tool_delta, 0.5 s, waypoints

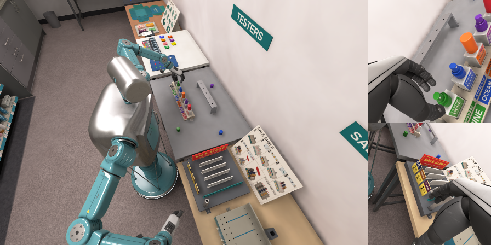R -73 927 54, 0 100 0, 54 0 84, 96, tips 15 -12 123, 24 105 124, 4 106 125. L -71 985 1094, 0 100 0, -99 0 13, 38, tips 15 -20 125, 24 -73 126, 6 -73 125. Base. Camera 1114, -2 83 56, 100 2 0

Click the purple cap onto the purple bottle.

R499501500500500500500t500500500i499500500m500500500 L500500466500500510499t500500500i500501500m500500500 B499500500
